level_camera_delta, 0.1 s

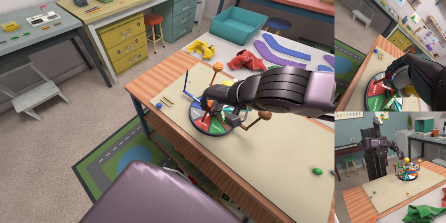R 130 337 220, 0 100 1, -52 0 85, 13, tips 12 26 104, 20 50 105, 5 52 105, -8 36 47, -18 35 43. Base. Camera 511, 0 85 53, 100 0 0

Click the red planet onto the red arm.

R500500500500500500502t500498500i501502500m500502500r500500500l500500500
